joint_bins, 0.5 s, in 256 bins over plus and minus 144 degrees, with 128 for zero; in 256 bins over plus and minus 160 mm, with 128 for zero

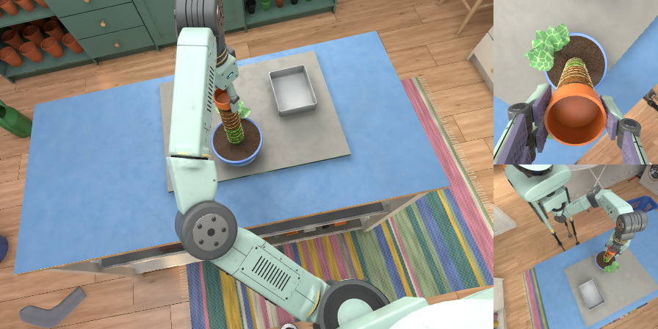R joints -44 124 80 65 61 111 -145, 764 49 295, 0 0 -100, -90 -44 0, 52. Torso joints 611. Base. Camera 323 105 899, 39 -6 -92, -38 -92 -10

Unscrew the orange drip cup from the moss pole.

128 128 128 128 128 128 116 142 127 128 128 128
